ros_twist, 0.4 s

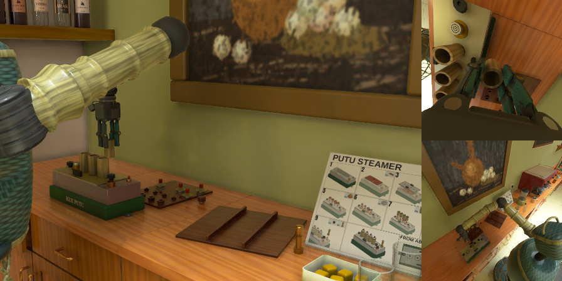R 648 281 204, 0 0 -100, 100 2 0, 36. Base. Camera -324 -1175 536, 71 68 -19, 69 -72 1

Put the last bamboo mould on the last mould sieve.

twist: {linear: {x: -0.184, y: 0.136, z: 0.070}, angular: {x: 0.01, y: 0.01, z: 0.00}}
gripper: {position: 0.031}
cmd_vel: {linear: {x: 0.000, y: 0.000}, angular: {z: 0.000}}
